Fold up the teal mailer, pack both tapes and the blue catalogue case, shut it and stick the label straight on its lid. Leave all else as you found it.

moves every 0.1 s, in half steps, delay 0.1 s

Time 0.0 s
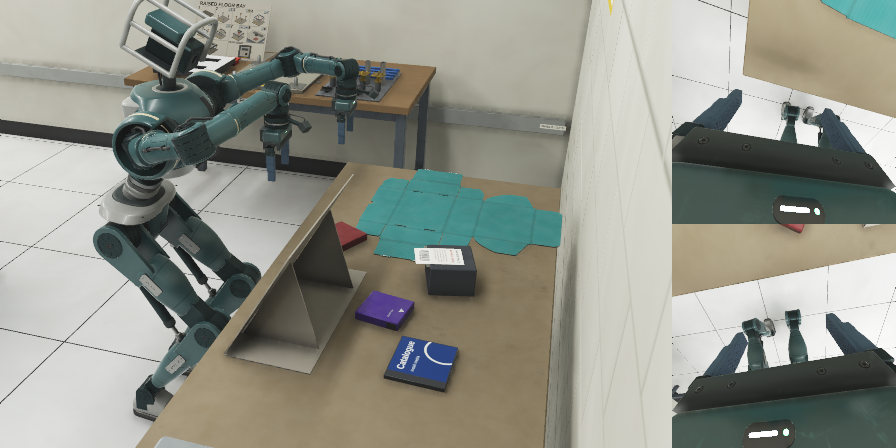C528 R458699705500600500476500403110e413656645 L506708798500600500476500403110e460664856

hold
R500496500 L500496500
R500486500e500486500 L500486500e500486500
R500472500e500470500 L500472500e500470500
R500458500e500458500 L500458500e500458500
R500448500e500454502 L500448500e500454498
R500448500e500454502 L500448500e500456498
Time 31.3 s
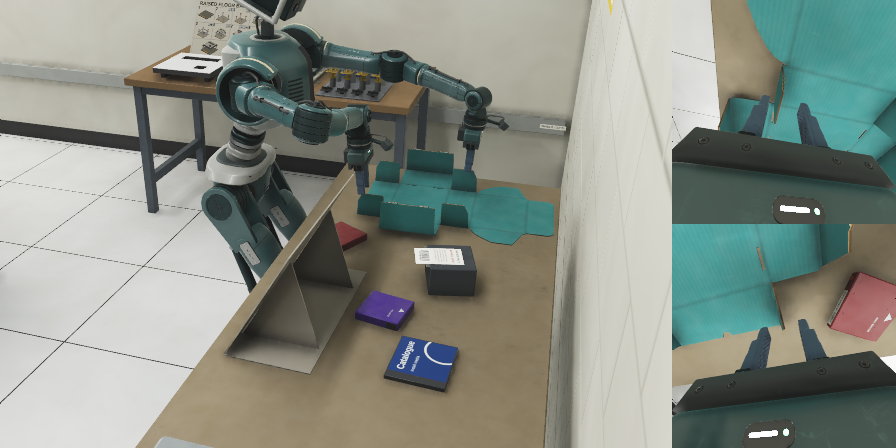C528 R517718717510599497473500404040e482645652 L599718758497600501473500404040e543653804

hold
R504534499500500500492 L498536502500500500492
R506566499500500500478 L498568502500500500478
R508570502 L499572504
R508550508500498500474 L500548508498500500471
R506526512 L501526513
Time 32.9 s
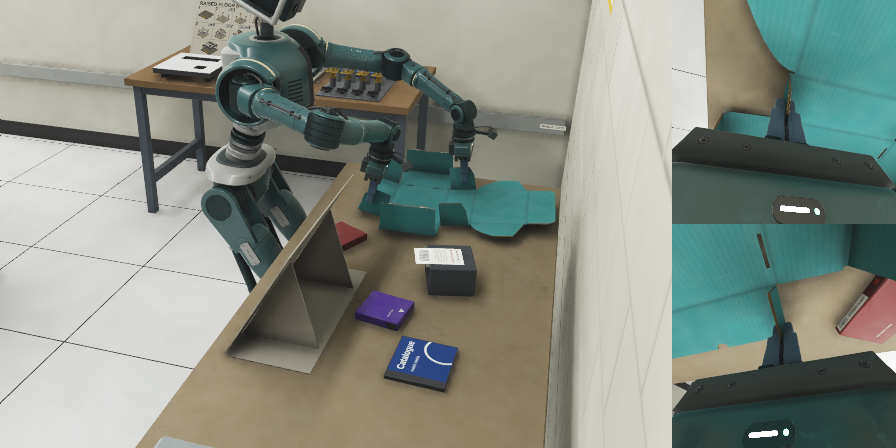C528 R522727719479598505474499403002e490651658 L598729761512599497474500403002e545654819

R517496498513502542500 L495496503496502481500
R517498498513502542500 L495496503496500481500
R517500496513502542500 L493496503494500480500
R517502496513502542500 L493496505494502480500
R517504496513502542500 L493496505494502480500e500484525
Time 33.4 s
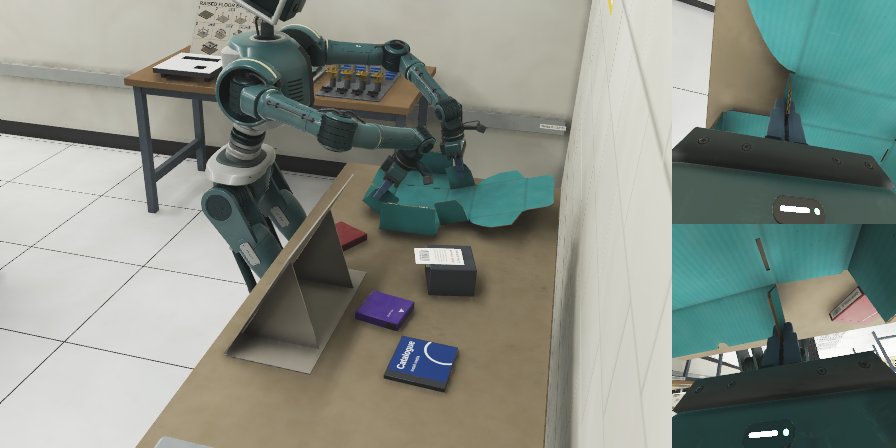C528 R527724717446583514474500403002e498656667 L596727761529595492474500403002e546650828

R517506496513502542500 L493498503494500480500
R515508497511500540518 L493498503494500480500
R506510499506500526500 L493498503494500480500
R506500501502500509530 L493498503497500479500
R518480494497500487500 L491498502495500478500
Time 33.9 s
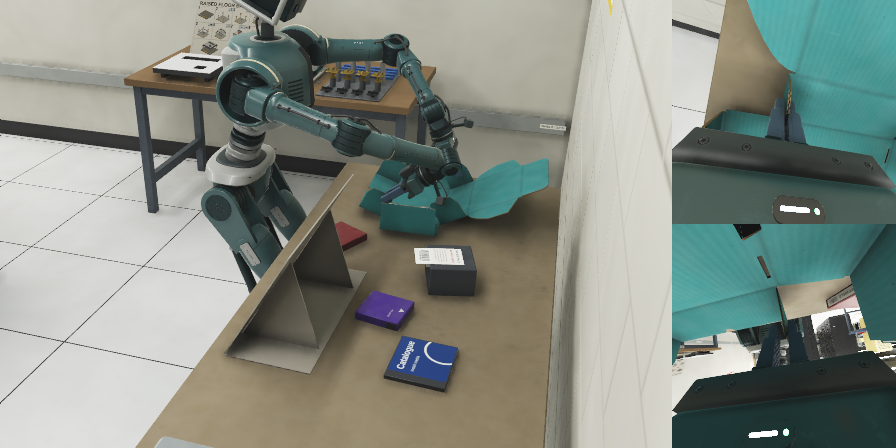C528 R531724716423560521474500404017e506665682 L594726762544589487474499404002e546647834

R538466488492500472500 L491498502494502480500
R554464482490502463500 L491498502494502480500
R560472479491500461500 L491498502495500478500e500506508
R565484476490500463500 L493498503495500478500e500504508
R569494475488500462500 L493498503496500481500
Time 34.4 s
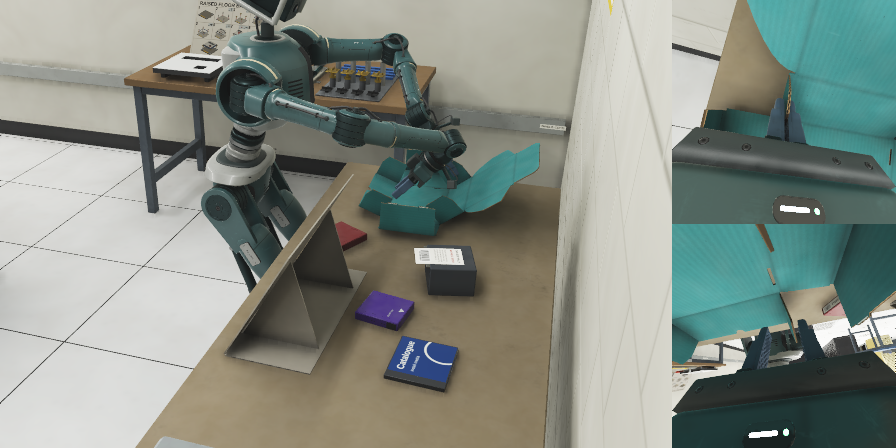C528 R541718713439577517474500404038e506657678 L591725763559579483473499404002e545648838

R571504475488500462500 L496500501497500487500
R570510473491500461500e502480498
R567522474491500461500
R563534476488500462500
R554548482488500462500
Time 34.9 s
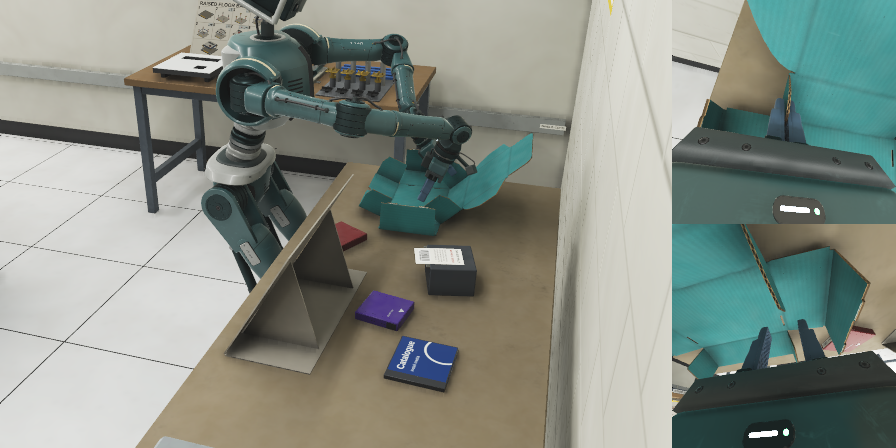C528 R559719706469595509474500404038e506651678 L590724763566573482474500404002e545649839

R544552488490500465474
R526536496495500476500
R511514507498500491463
R506500512
R503500513
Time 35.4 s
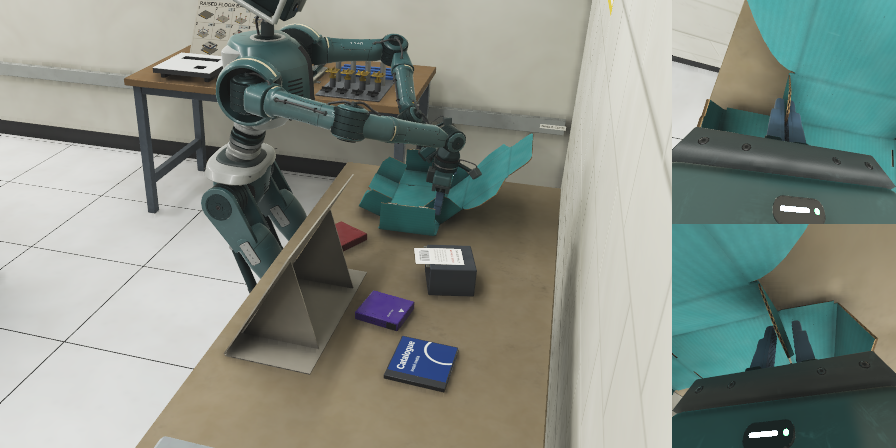C528 R568728704492600502474500403019e505653677 L590724763566573482474500404002e545649839

hold
hold
L502500502500500498518
hold
hold
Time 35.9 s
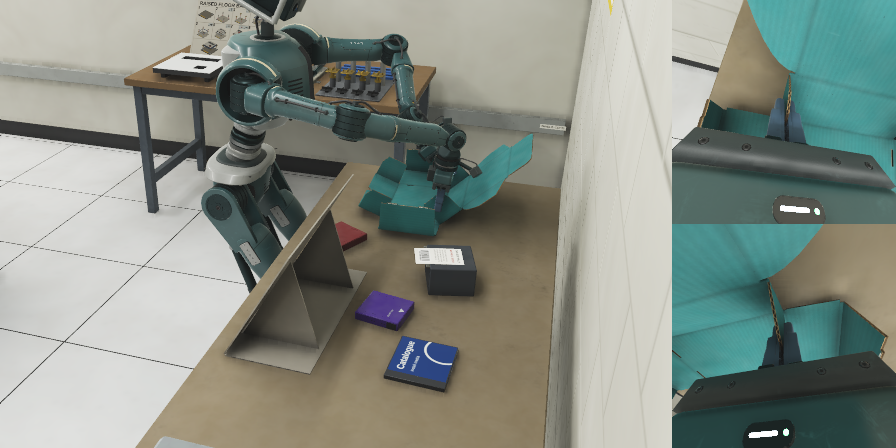C528 R569728706491600502474500403002e506654678 L590724763566573481473499404003e545649839

L500500498
L496496499500500500518
L476476505499500496500
L452456514497500493500
L432452517498500491500
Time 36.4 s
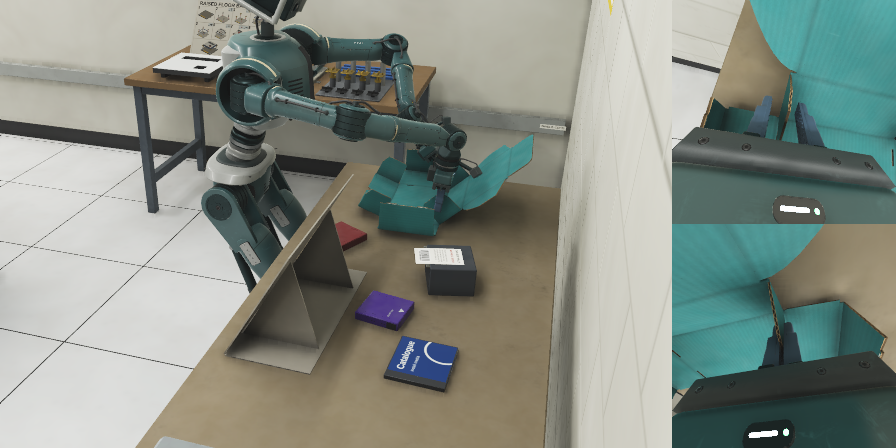C528 R569728706490600502474500404002e506654678 L588723764567572481473500404038e545648840

L425460516498500491500e495484523
L423468515498500491500e496488516
L420478519498500491500e497498505
L418488518498500491500e500508502
L418500518498500491500e502520492
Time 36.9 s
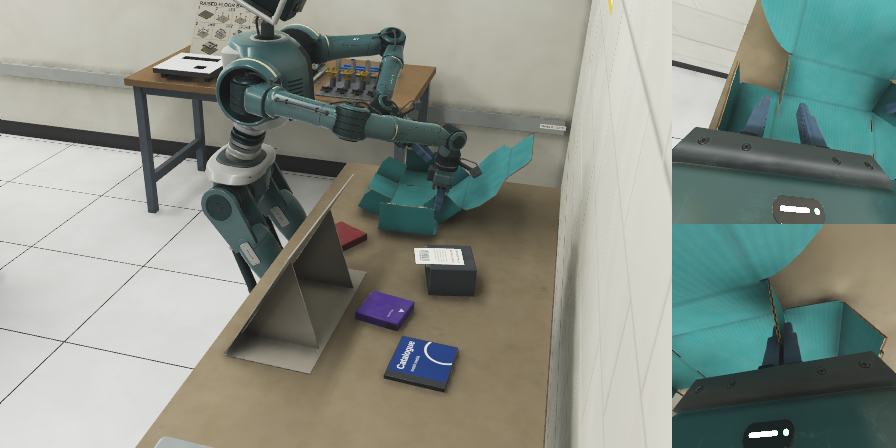C528 R569728706490600502474500404002e506654678 L569713768572566480473500404038e544645846

Re498498498 L420516517498498491500e504532481
L425534514498500491500e505550470
L442554511498500491500e503560468
R502502500 L463566508498500491474e500562471
L484546509e497540485
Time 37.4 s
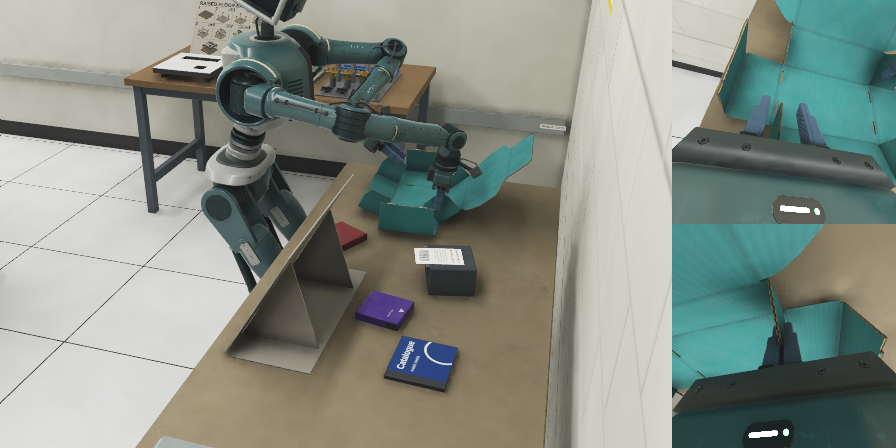C528 R568728706491600503474500404002e506654678 L550719772577560478473500404038e544655841

L496518509498500498467e498514502
L504502511e497502514
L506502512502500502500e494506525
L511502505506500518500e493496539
L516502500509500531500e494478536
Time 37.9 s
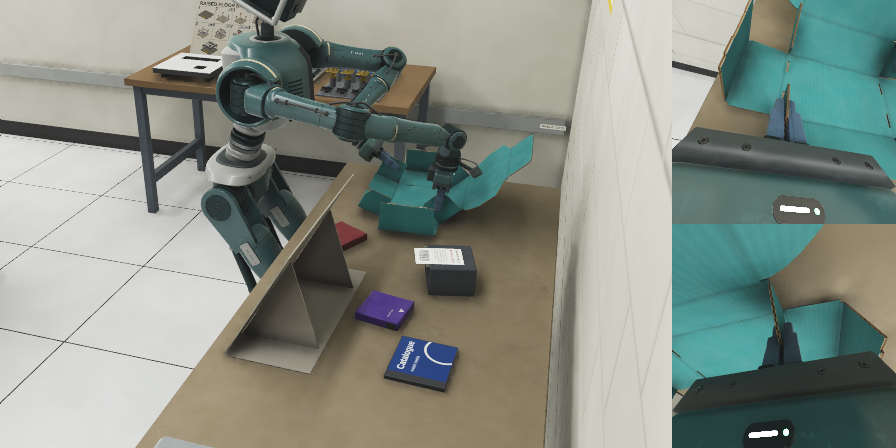C528 R569728706490600502474500404002e506654678 L548725774579557478473500404003e544661842

L519504498512500538500e499458524
L519506496511500540500e500456518
L519508496511498542500
L517508498513498540500
L517510498513500540500
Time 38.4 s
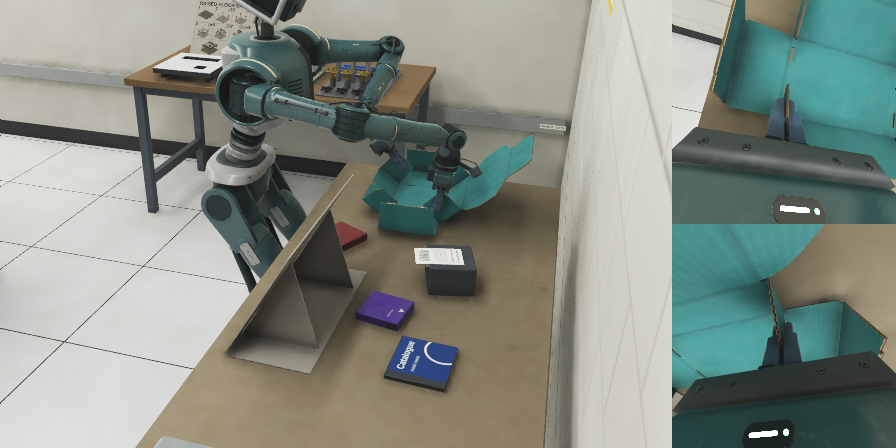C528 R568728706491600503474500404002e506654678 L553725773556581484473499404002e543652848

R502502498499500496500 L517512498513500540500
R498502500494500482500 L517514498513500540500
R492504500491500469500e474474453 L515514497513500540500
R488504499488500462500 L515516497513500540500
R488504499488502462500 L513516497511500540500
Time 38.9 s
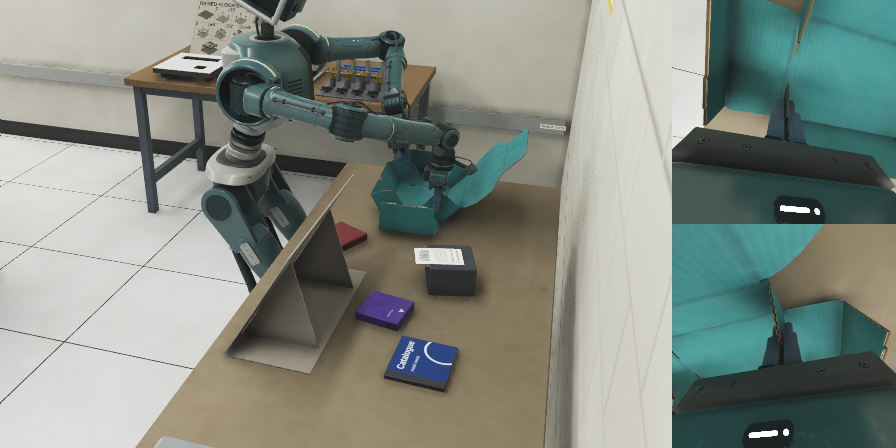C528 R568728707501600500474500403002e503652673 L557727772524597493473500404002e543648846

R490504500488502462500 L513518499513500540500
R490506500488500462500 L511518498514500538500
R490506500488500462500 L511520498514500538500
R490506500488500462500 L508520500512500536500
R490506500488500462500 L504518501507500524500
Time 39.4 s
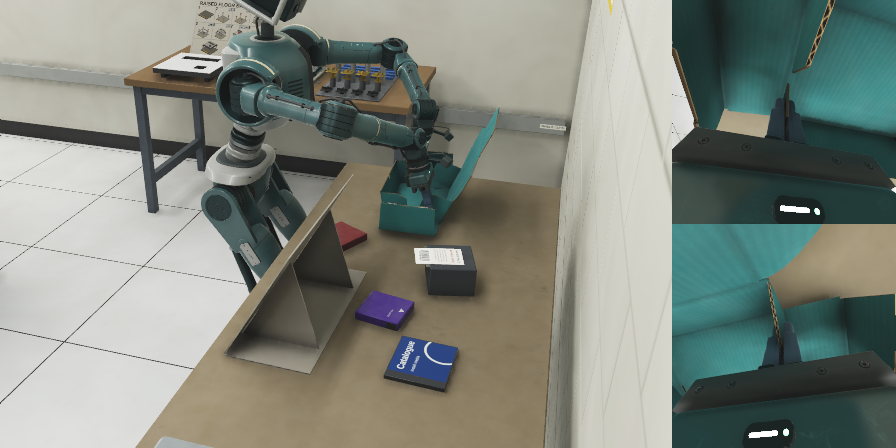C528 R564730707533594491474500404002e496648664 L561731771489599502474499404002e545653838

R490508500489500460500 L500516502
R490510500489502460500 L499514504502502500500
R494510501490502465500
R498510500493500476500
R500510498
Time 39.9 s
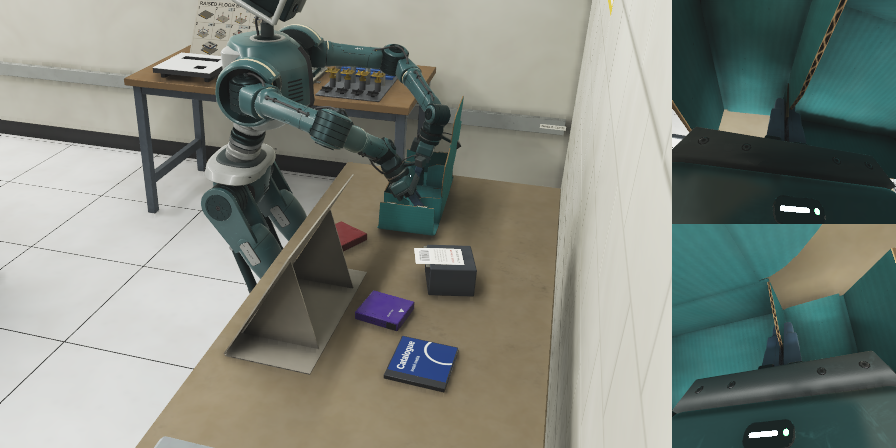C528 R561732708561577483473500404002e493653661 L561732771477597505473499404002e545656833

hold
hold
hold
R504506499495500487500
R505506497493500478500
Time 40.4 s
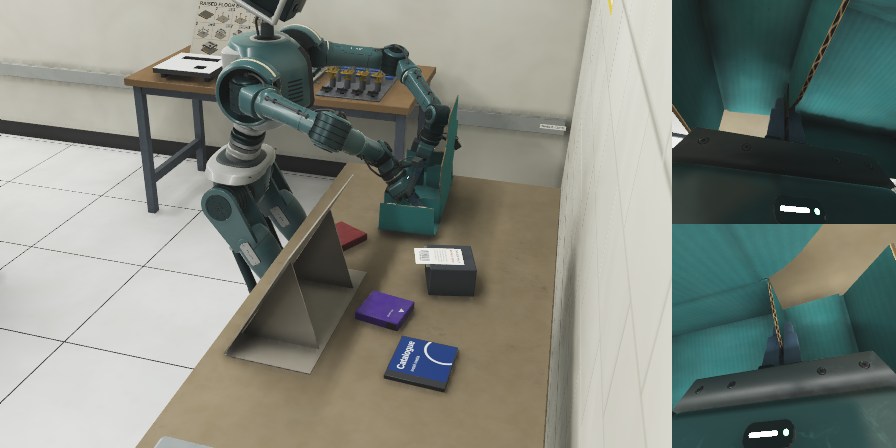C528 R561732708563576483474500404002e493654661 L561732771477597506474499404002e545656833

R505506497
R505510497495502485500
hold
hold
L499512504500500498520
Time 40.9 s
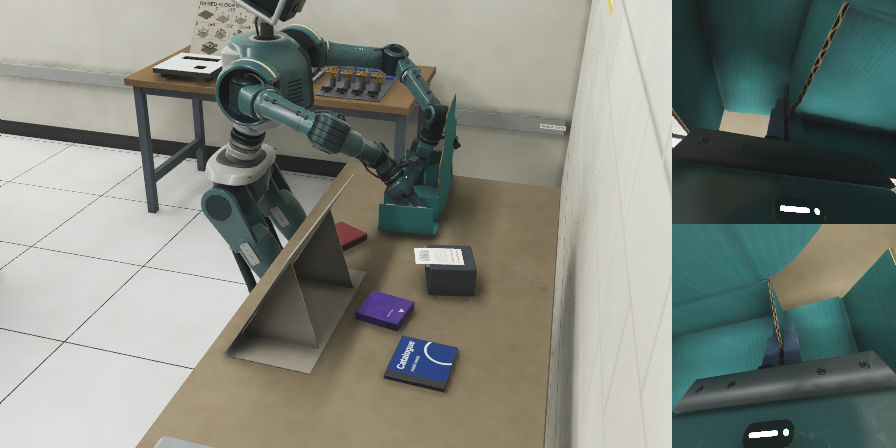C528 R561731708567572482474500403002e492655660 L561732771478597505474499404002e545656833

hold
hold
hold
L500496500500500498540e502488498
Re505516507 L496470499497500495540
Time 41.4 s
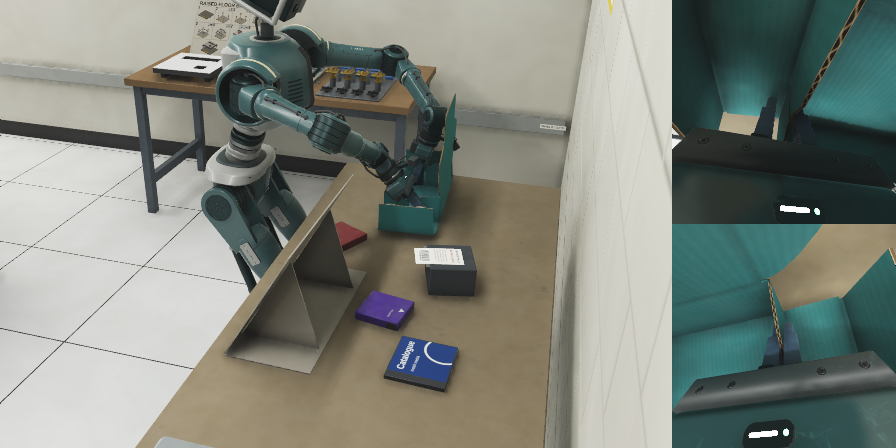C528 R561731708567572482474500403002e492655660 L561734771478597506474500404026e545656833

L492440500492500492540
R504512499 L495422503488500491540
L497424505488500491540
L508424510488498491540
L516432518490498491540
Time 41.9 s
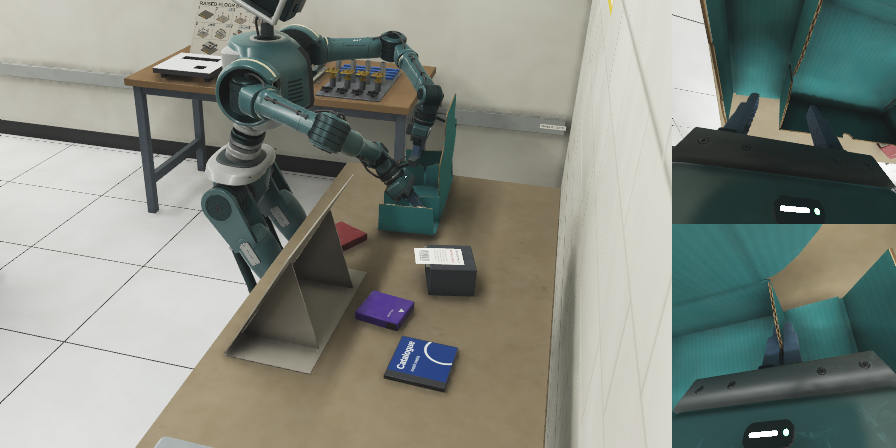C528 R561731708567572482474500403002e492654660 L559717772486599497473494404071e545647841

L534452532490498491534
L548476542488500491500
L556502550488500491500
L552522549490500491500
L533538528491498496500
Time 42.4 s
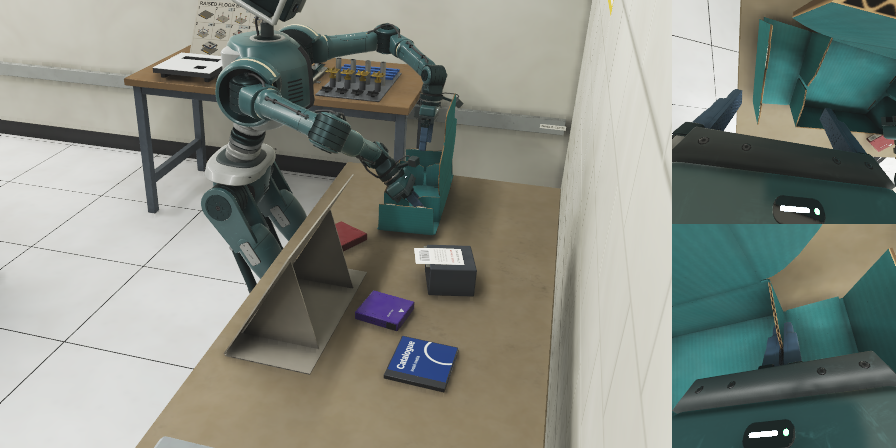C528 R561731708567572482474500403002e492654660 L570710782494599487473486405110e541644855

L510546502490498500500
L496548481493500503500e507520489
L495546470493500503500e509518479
L496552474491500502500
L496562489487500503500
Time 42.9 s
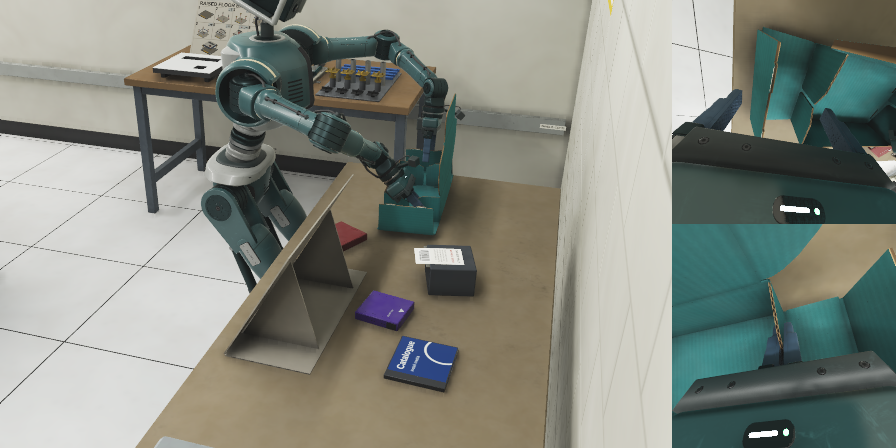C528 R561731708567572482474500403002e492654660 L571721780494598479474478406110e540649856

L498562498483500504500
L502554500480500506500
L502534500487500503500
hold
hold
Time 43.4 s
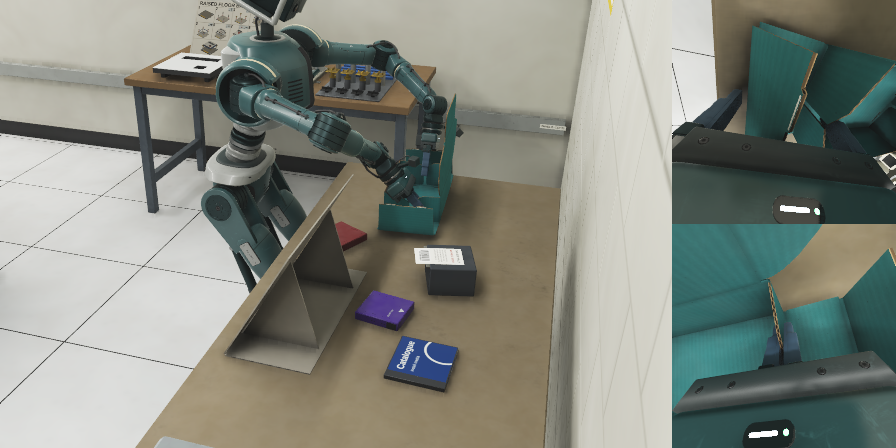C528 R561731708567572482474500403002e492654660 L571733780491594467475466409110e538659858

hold
L498502489
L494500480500500502500
L496488481495500503500
L499474487491500502500
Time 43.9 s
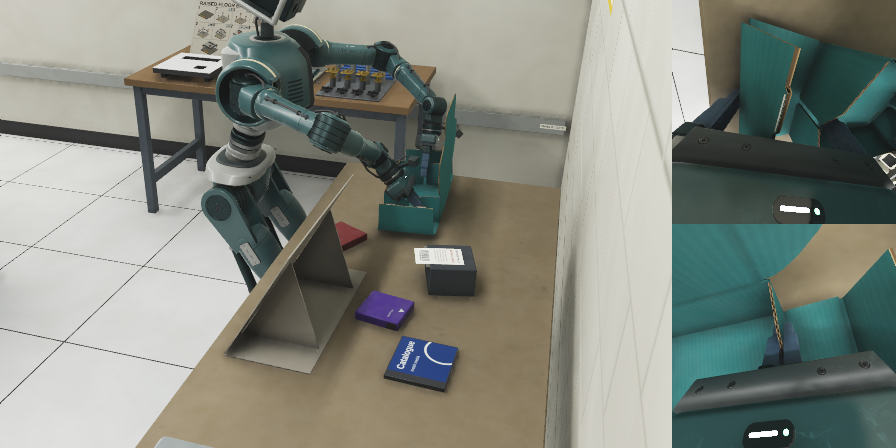C528 R561731708567572482474500403002e492654660 L571733778491594467475466409110e539659857

L496462483485500503500
L495456478482500506500e495490513
L494456474480500508500
L491456469478500505500
L490460465478500505500
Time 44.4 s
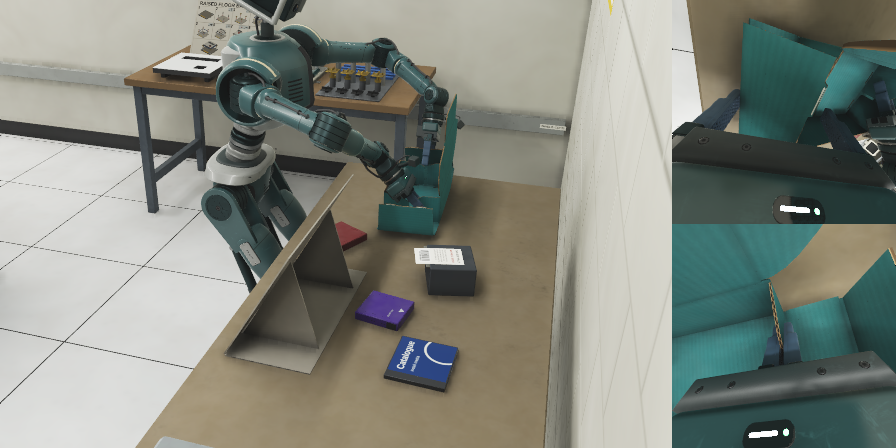C528 R561731708567572481473500404002e493654661 L570723775488589456477454414110e538657860

L491466467478500507500
L493470468478500507500
L495474470480500506488
L494480474480500506500
L495490478480500506477
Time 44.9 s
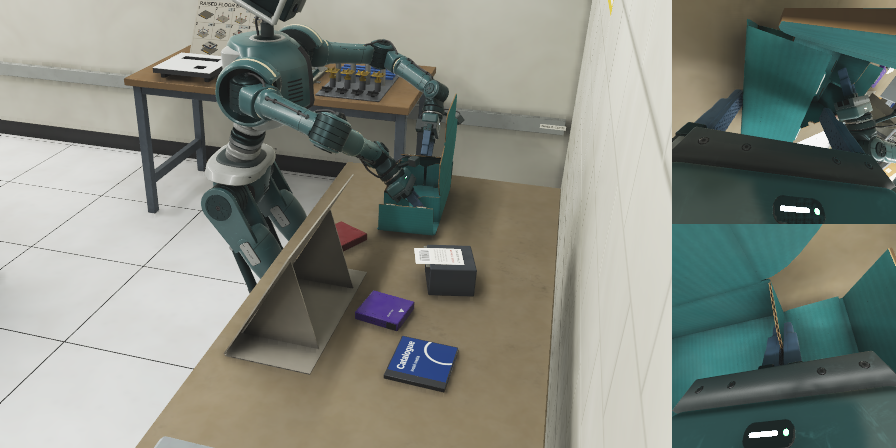C528 R561731708567572481473500404002e493654661 L567714767484579441479439424102e537659862

L498500481482500506500
L498504483485498505484
L500508492
L502510500498500500488
L503512505502502498500
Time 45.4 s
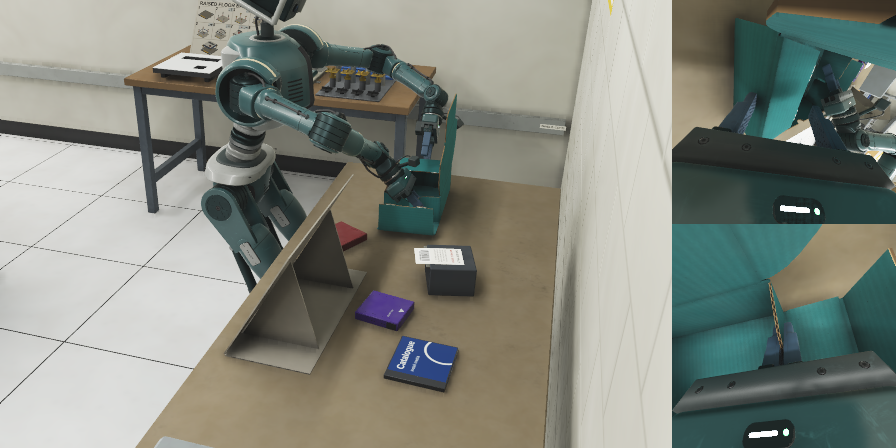C528 R561731708567572482473500404002e493654661 L567715764482571432481430431070e536663862

L501514504504500499487
L503514507
L501514504504500499500
L504520499516498491500e508482492
L505524495528494484496e517466479
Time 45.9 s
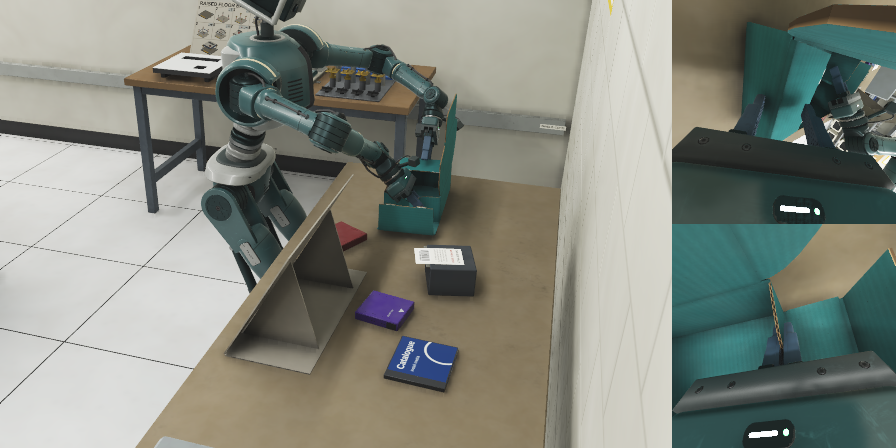C528 R561731708567572482473500404002e493654661 L567718766483574435480433429052e535663863

L508524494534492479500e521462470
L509528496534492477493
L510530502534492477500
L510532502532494477489
L511530507532494477500
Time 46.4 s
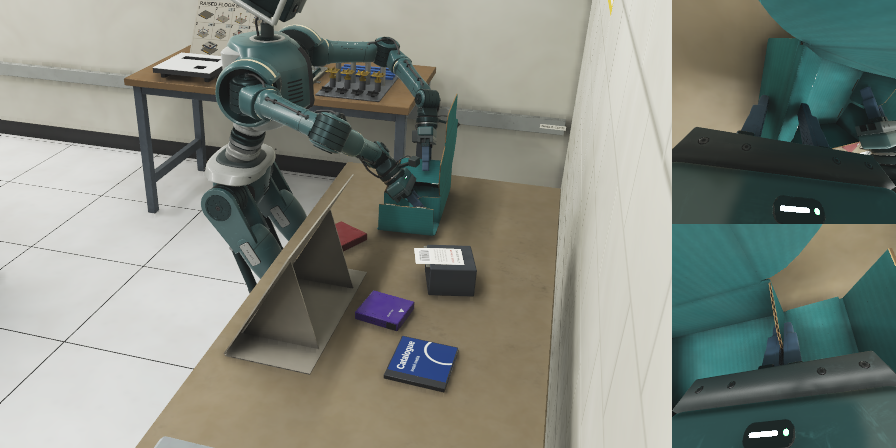C528 R561731708567572481473500404002e493655661 L569724765503591459475461411038e540655855

L510528509532496477490
L511528513534498477500
L515528514534498475490e514484448
L517526514533498473493
L521522509530498470500
